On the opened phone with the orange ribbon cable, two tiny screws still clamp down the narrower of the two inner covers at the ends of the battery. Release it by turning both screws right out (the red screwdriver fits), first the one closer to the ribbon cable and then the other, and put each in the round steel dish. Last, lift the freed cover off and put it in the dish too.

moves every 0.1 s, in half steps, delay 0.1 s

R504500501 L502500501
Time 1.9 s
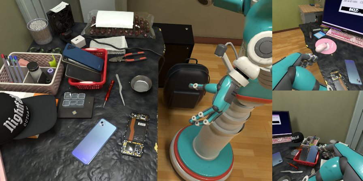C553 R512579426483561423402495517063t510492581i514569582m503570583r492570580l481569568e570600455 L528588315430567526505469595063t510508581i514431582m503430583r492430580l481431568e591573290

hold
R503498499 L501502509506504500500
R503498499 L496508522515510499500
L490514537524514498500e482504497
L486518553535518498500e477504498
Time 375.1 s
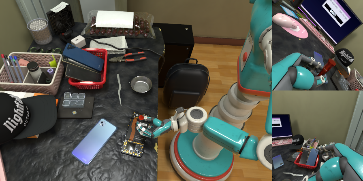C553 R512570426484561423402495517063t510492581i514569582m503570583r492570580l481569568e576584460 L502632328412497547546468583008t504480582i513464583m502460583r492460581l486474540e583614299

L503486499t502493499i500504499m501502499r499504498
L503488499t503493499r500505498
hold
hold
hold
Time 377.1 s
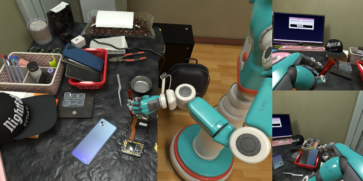C553 R512570426484561423402495517063t510492581i514569582m503570583r492570580l481569568e576584460 L494630346426551543562529573008t506480583i513463583m503461583r491463579l486474540e565614305

L488510538452512492500
L490510539452512492500
L489510541452512490500
L489512541452512490500
L487512540452512492500
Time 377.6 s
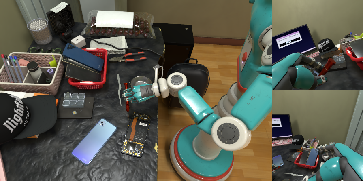C553 R512570426484561423402495517063t510492581i514569582m503570583r492570580l481569568e576584460 L490634356434572523572551547008t506480583i513463583m503461583r491463579l486474540e557616314

L489512541452512492500
L490514539454512491500
L488516538457512490500
L487518534459510489500
L484520526468508488500
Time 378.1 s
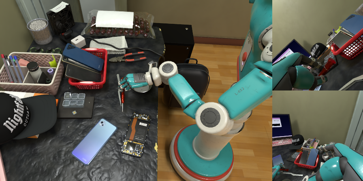C553 R512570426484561423402495517063t510492581i514569582m503570583r492570580l481569568e576584460 L486639367443582494581557512008t506480583i513463583m503461582r491463579l486474540e549617325

L478526519480506486500
L476530512491504484500e491504541
L478528507496500483500e498508540
L484522502499500487500e498506533
L491514501499500491500e498502523
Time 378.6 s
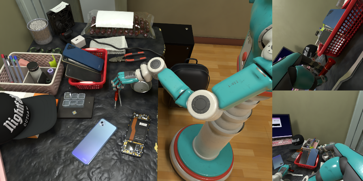C553 R512570426484561423402495517063t510492581i514569582m503570583r492570580l481569568e576584460 L480647370454588487589546504008t506480583i513463583m503461582r491463579l486474540e548618334

L496506499
hold
L503498499
hold
hold
L501500498501500498500
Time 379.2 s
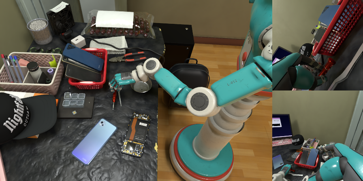C553 R512570426484561423402495517063t510492581i514569582m503570583r492570580l481569568e576584460 L480648370456589487589545504008t506480583i513463583m503461582r491463579l486474540e547618335

L498504499501502496500
L494510500502502494500e500502517
L492514499503502493500e501504520
L494514500e499502519
L496510499501502496500e498500516
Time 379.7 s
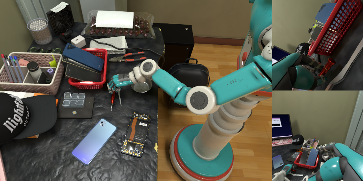C553 R512570426484561423402495517063t510492581i514569582m503570583r492570580l481569568e576584460 L478651371460591489591540503008t506480583i513463583m503461583r491463579l486474540e548618338

L498506499e501500515
L501504498e501502513
hold
Lm499499500r501498501
Lm498499500r502496502
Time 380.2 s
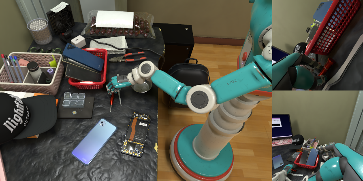C553 R512570426484561423402495517063t510492581i514569582m503570583r492570580l481569568e576584460 L477652371461591489592539503008t506480583i513463583m503461583r491462580l486474540e548619339

Lr502495502
Lt499504499i500495500m499495500r501493501
Lt500509499i499494500m501494499r500494499
Lt500512498m503494499r499494499
Li499493500m502494500r499496499
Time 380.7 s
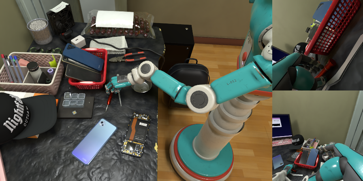C553 R512570426484561423402495517063t510492581i514569582m503570583r492570580l481569568e576584460 L477652371461591489592539503017t505483581i513458583m503454582r493454580l486474540e548619339

Lt501511500i500495500m500498500
Lm499500501
L503500499
hold
hold
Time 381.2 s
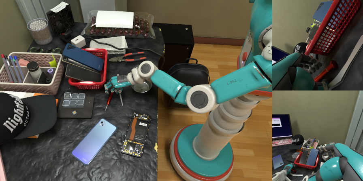C553 R512570426484561423402495517063t510492581i514569582m503570583r492570580l481569568e576584460 L477652371461591489592539503024t505487580i513453583m503453583r492452580l486474540e548619340

hold
L503498499
L503494497
L506486496501500503500e506506502
L509478493502502505500e511510494
L518468487505506510500t500501500i501500500
L527460480505510515500
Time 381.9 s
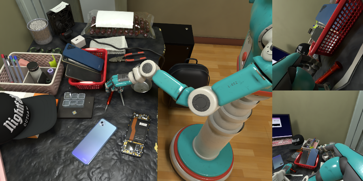C553 R512570426484561423402495517063t510492581i514569582m503570583r492570580l481569568e576584460 L479648370457590491590543501031t506494581i513453583m503453583r492452580l486474540e550621336

L535458475507514520500
L536460473507516522500i500499500
L530470477506512517500
L520480486505508510500
L511490494502504505500
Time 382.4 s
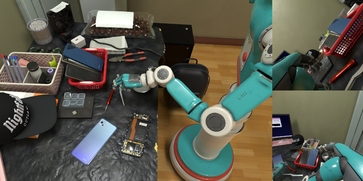C553 R512570426484561423402495517063t510492581i514569582m503570583r492570580l481569568e576584460 L486639365444583502582556495031t506493581i513452583m503453583r492452580l486474540e557622323

hold
hold
hold
L499496497499502502500
L494488498499506508500
L488478498497512518500
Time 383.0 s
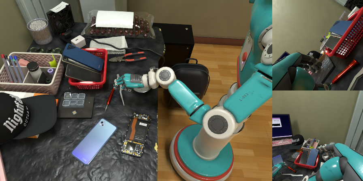C553 R512570426484561423402495517063t510492581i514569582m503570583r492570580l481569568e576584460 L485638364441581503580559492031t506493581i513452583m503453583r492452580l486474540e557622322

L484468498494520528500
L483462500492528533500
L487458501486538537500
L495458502479546539500
L506466507471552536500
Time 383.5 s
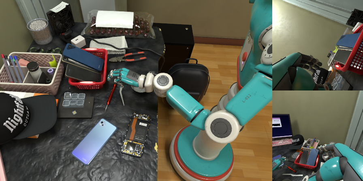C553 R512570426484561423402495517063t510492581i514569582m503570583r492570580l481569568e576584460 L481627365422561516553577465031t506493581i513452583m503453583r492452580l486474540e557618316

L517482506464558531500
L529498502457564524500
L539518493448564512500
L544534480443562504500e499476474
L546546464440556494500e502480479
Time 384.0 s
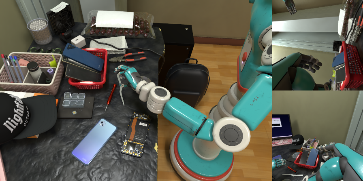C553 R512570426484561423402495517063t510492581i514569582m503570583r492570580l481569568e576584460 L488629364427558536506557418031t506493581i513452583m503453583r492452580l486474540e558613309

L548554448439548485500e501480481
L548552437441540480500e500480483
L545546434447534477500e499482487
L538536435453526478500e497484490
L530524443462516481500e498488493
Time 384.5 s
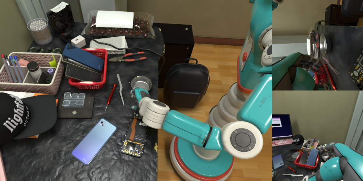C553 R512570426484561423402495517063t510492581i514569582m503570583r492570580l481569568e576584460 L500643346452586519478509403031t506493581i513452583m503453583r492452580l486474540e559608303

L525516456472510485500e500492496
L516508474484506492500e498498499
L508502490
L504500500498500499500
hold
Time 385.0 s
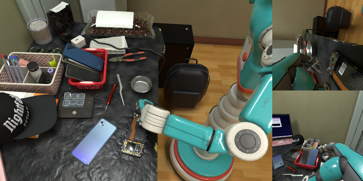C553 R512570426484561423402495517063t510492581i514569582m503570583r492570580l481569568e576584460 L503645341458590511475500403031t506493581i513452583m503453583r492452580l486474540e559606302

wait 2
L502498501
Lt500501500i500499500m500500499
Lt501504500i500494500m500506496r500503499
Lt502509500i498486499m500515485r500513491
Lt503512499i497481497m501518473r501520479
Lt503511499i497484497m502513473r502519469
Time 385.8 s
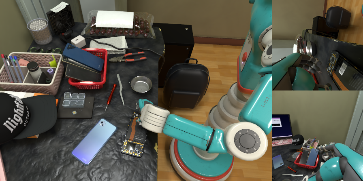C553 R512570426484561423402495517063t510492581i514569582m503570583r492570580l481569568e576584460 L503645341458590511475500403036t507499581i513443583m502463574r492460576l486474540e559606302

Lm502505483r501509474
Lt501503499m500501493r501502484
Lm500500497
Lm500499497r500500497
Lt500495498i499508495
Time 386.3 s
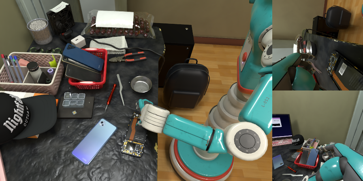C553 R512570426484561423402495517063t510492581i514569582m503570583r492570580l481569568e576584460 L503645341458590511475500403046t510508579i510431580m504471550r493473544l486474540e559606302

L504500501t500488493i500512493
L505504504
L504506506t500491494i501509496
L504508506t500491497i500509498
L502508505t500494499i500506499l500500499
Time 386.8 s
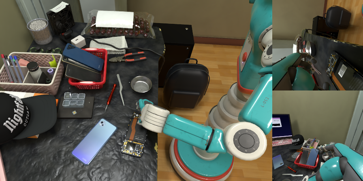C553 R512570426484561423402495517063t510492581i514569582m503570583r492570580l481569568e576584460 L503647342458590511475500403022t510492572i510448573m504471549r493474544l486474540e559607303

L504508506t501483497i502515495m500500498r500500498l500500498
L504506506t500498500i500501500m499500500r501500500l501500500
L504506506i500499501r500500501
L504508506t500504501m500500501r500500501l500500501
L504508506
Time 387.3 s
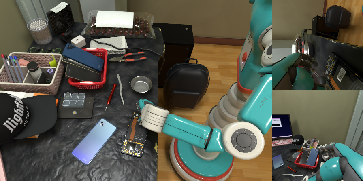C553 R512570426484561423402495517063t510492581i514569582m503570583r492570580l481569568e576584460 L503649344458590511475500403016t510487572i511451573m504471549r493474544l486474540e559608304

L505508504
L503508503
L503508503
L503508503
L504506501
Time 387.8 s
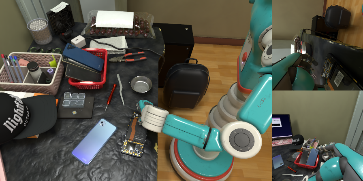C553 R512570426484561423402495517063t510492581i514569582m503570583r492570580l481569568e576584460 L503652345458590511475500403016t510487572i511451573m504471549r493474544l486474540e559610305

hold
L503500499
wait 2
L502500501
L502504501
L504506500
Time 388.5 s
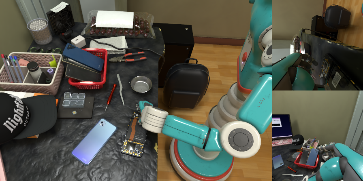C553 R512570426484561423402495517063t510492581i514569582m503570583r492570580l481569568e576584460 L503653345458590511475500403016t510487572i511451573m504471549r493474544l486474540e559610305

L504506500
L502506501
L502504501
hold
hold
Lt501495501i500505500
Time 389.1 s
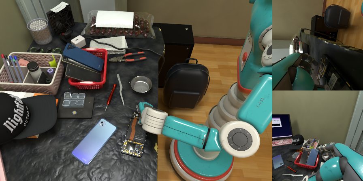C553 R512570426484561423402495517063t510492581i514569582m503570583r492570580l481569568e576584460 L503654345458590511475500403016t510487572i511451573m504471549r493474544l486474540e559611306

Lt501494501
Li500505500
Li500503500
Lt501501499i500501499
Lt501498498i501505498m500500499r500500499l501500499
Lm500500498r500500498l501500498
L503500499t501496499
Lm500500498r500500498l500500498
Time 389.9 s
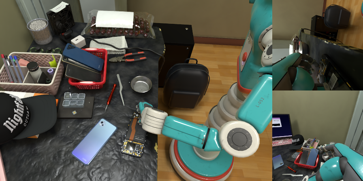C553 R512570426484561423402495517063t510492581i514569582m503570583r492570580l481569568e576584460 L503654345458590511475500403011t510484572i511455573m504471547r494474542l486474538e559611306

Lm500500498r500500498
Li501505499m500500498l500500498
Lm500500498r500500498
Lm500500498l500499499
Lr500499499
hold
L503496499
L503490499
L503484499i501506498
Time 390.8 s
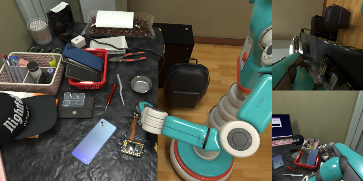C553 R512570426484561423402495517063t510492581i514569582m503570583r492570580l481569568e576584460 L503654344458590511475500403011t510484572i511455573m504471544r494473539l486473536e559611305

L504480501t501496499
L504480501t500497499i500503499
L502480501t500498501i500502502m500500505r500501504l500501504
L502480501t500498501i500502502
Lt500497501i500503501
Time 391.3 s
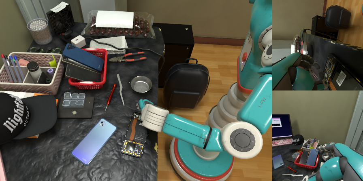C553 R512570426484561423402495517063t510492581i514569582m503570583r492570580l481569568e576584460 L503649345458590511475500403002t511479572i512462573m504471547r494474542l486474538e559609304

Lt500496500i500505500
Lt500498500i500503500
Lt500508500i499489500
L503502499
L503506499503500499500
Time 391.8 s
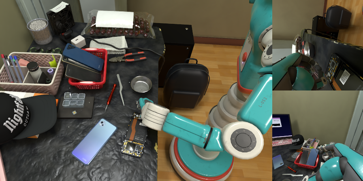C553 R512570426484561423402495517063t510492581i514569582m503570583r492570580l481569568e576584460 L503649344458590511475500403007t511481572i511457573m504471549r494474543l486474540e559609304

L503508499504498500500
L503510499
L503510499503498499500
L503510499
L503510499504498500500
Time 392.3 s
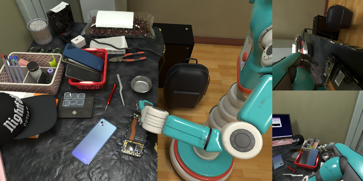C553 R512570426484561423402495517063t510492581i514569582m503570583r492570580l481569568e576584460 L503651344458590513476503403013t511485572i511453573m504471549r494474543l486474540e559610305

L503508499
L502504501
L504502501
hold
hold
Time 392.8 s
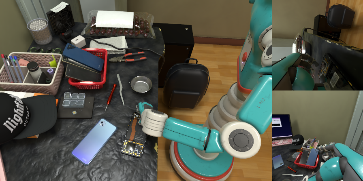C553 R512570426484561423402495517063t510492581i514569582m503570583r492570580l481569568e576584460 L503653344458590514477505403013t511485572i511453573m504471549r494474543l486474540e560611305

L503498499
L503500499
L501502498
L503502499
L503502499
hold
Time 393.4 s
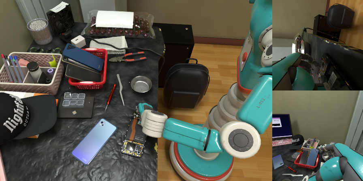C553 R512570426484561423402495517063t510492581i514569582m503570583r492570580l481569568e576584460 L503654344458590514477504403012t511484572i511453573m504471549r494474543l486474540e560611305

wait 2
Lt500495500i500505500
hold
Li500505500
Lt500501500i500501499
Lt501498499i501504498l500500499
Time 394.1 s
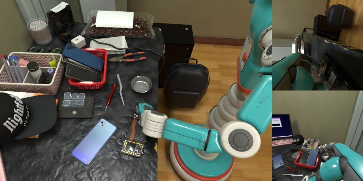C553 R512570426484561423402495517063t510492581i514569582m503570583r492570580l481569568e576584460 L503654344458590514477504403009t511482572i511456573m504471548r494474543l486474539e560611305

Lt501496498i501506497m500500498r500500498l501500498
hold
Lm500500498
Lt501495499m500500498r500500498l500500498
Lm500500498
Lm500500498r500500498
hold
Lm500500498l500499499
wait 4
L502496501
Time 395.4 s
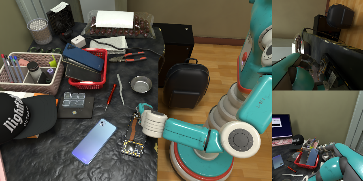C553 R512570426484561423402495517063t510492581i514569582m503570583r492570580l481569568e576584460 L503654344458590514477504403009t511482572i511456573m504471543r494474539l486473535e560611305

L502494501
L503494499502500501500
L504492500
hold
hold
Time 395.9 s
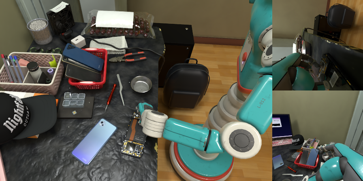C553 R512570426484561423402495517063t510492581i514569582m503570583r492570580l481569568e576584460 L503653344458590515477505403009t511482572i511456573m504471543r494474539l486473535e560611305

hold
L502494501
L502490501
L502482507
L502476516
L504472529
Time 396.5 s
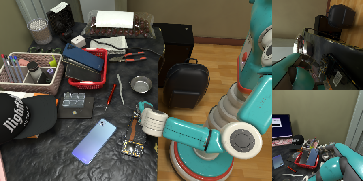C553 R512570426484561423402495517063t510492581i514569582m503570583r492570580l481569568e576584460 L503650345458590515477505403009t511482572i511456573m504471543r494474539l486473535e559610305

L503472542t500495497i501506498r500499499l500500499
L503478553
L503486561
L503492565
L504496568
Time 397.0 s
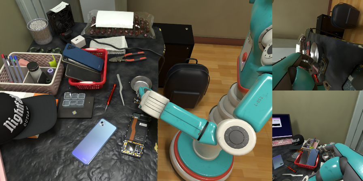C553 R512570426484561423402495517063t510492581i514569582m503570583r492570580l481569568e576584460 L503645359458590515477505403009t511482572i511456573m504471543r494473538l486473534e556611309

L503498565
L503500561
L504502551
L504502540
L503502527
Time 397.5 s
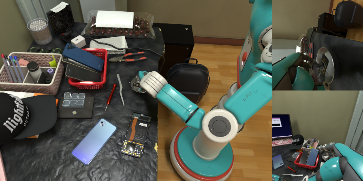C553 R512570426484561423402495517063t510492581i514569582m503570583r492570580l481569568e576584460 L503646374458590515477505403009t511482571i511456573m504471543r494473538l486473534e552615318

L501500513
L502500505
hold
hold
hold
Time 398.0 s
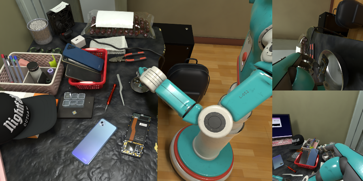C553 R512570426484561423402495517063t510492581i514569582m503570583r492570580l481569568e576584460 L503646376458590515477505403009t511482571i511456573m504471543r494473538l486473534e551615319

L503504499
L504508500
L504514500
L505518498
L505516498
L503510499
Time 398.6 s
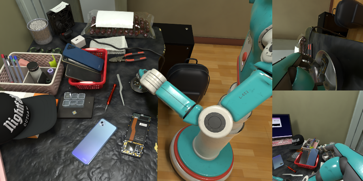C553 R512570426484561423402495517063t510492581i514569582m503570583r492570580l481569568e576584460 L504649376458590515477505403008t511482571i511457573m504471543r494473538l486473534e552617320

L502506501t501496500i501504499r499499499
hold
L503502499t500499502i500502502m500500506r500501505l500501505
Lt500499502i500502502r500501506
Lt500498502
